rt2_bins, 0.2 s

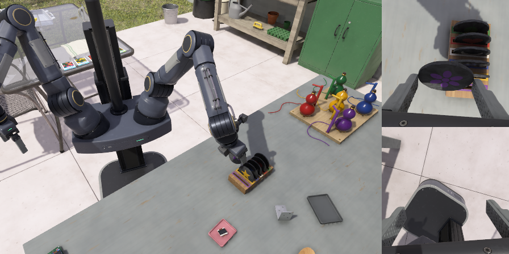R 171 -415 934, 0 0 -100, -77 -64 0, 110. L 504 379 933, -14 40 -91, 94 34 0, 74. Base. Camera 1042 9 1663, -69 24 -68, 33 94 0

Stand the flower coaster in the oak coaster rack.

0 128 128 128 128 128 128 0 145 127 130 156 139 129 105 128 128 128
